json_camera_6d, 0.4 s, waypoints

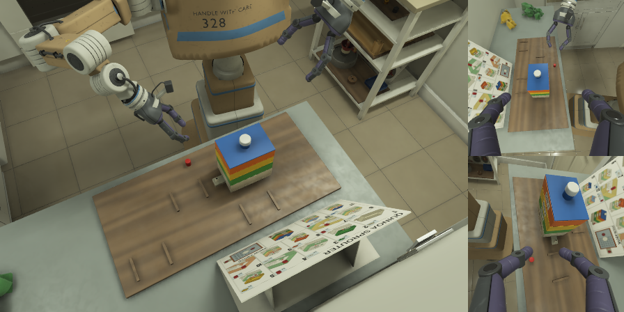R -139 -71 928, 60 43 68, 24 71 -66, 40, tips 0 -29 146, 0 28 146. L 146 -231 800, -59 62 52, -43 -78 45, 112, tips 0 65 146, 0 -64 147. Base. Camera 988, -1 -49 -87
{"right": {"position": [-0.139, -0.071, 0.928], "rotation": [0.765, -0.557, -0.325, 0.239, 0.713, -0.659], "gripper": 0.040, "thumb": [0.000, -0.029, 0.146], "index": [0.000, 0.028, 0.146]}, "left": {"position": [0.146, -0.231, 0.800], "rotation": [-0.688, -0.044, -0.725, -0.425, -0.785, 0.451], "gripper": 0.112, "thumb": [0.000, 0.065, 0.146], "index": [0.000, -0.064, 0.147]}, "base": [0.000, 0.000, 0.000]}

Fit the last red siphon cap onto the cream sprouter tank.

{"right": {"position": [-0.153, -0.072, 0.932], "rotation": [0.795, -0.268, -0.544, -0.040, 0.871, -0.489], "gripper": 0.040, "thumb": [0.000, -0.029, 0.146], "index": [0.000, 0.028, 0.146]}, "left": {"position": [0.147, -0.231, 0.800], "rotation": [-0.687, -0.044, -0.725, -0.426, -0.785, 0.451], "gripper": 0.112, "thumb": [0.000, 0.065, 0.146], "index": [0.000, -0.064, 0.147]}, "base": [0.000, 0.000, 0.000]}
